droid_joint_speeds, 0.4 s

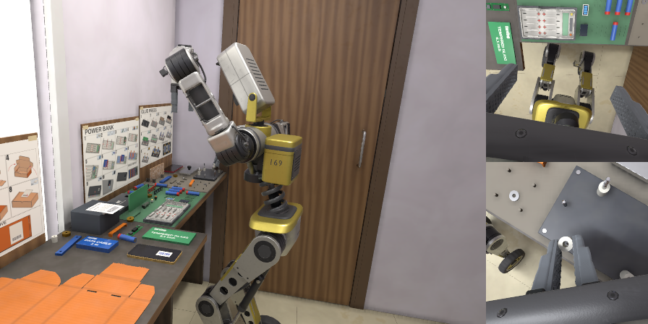R joints 61 89 -69 98 -72 65 129, 412 -420 87, 26 35 -90, 81 -58 0, 15. L joints 152 21 -110 88 -34 99 -118, 334 69 420, 0 0 -100, 0 -100 0, 110. Torso joints 366. Base. Camera -343 1161 515, 34 -91 -23, -93 -37 7

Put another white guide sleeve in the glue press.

[-0.03, 0.00, -0.02, -0.01, 0.00, -0.05, -0.03, 0.92, 0.00, 0.00, 0.00, 0.00, 0.00, 0.00, 0.00, 0.00, 0.000, 0.000, 0.000, 0.000]
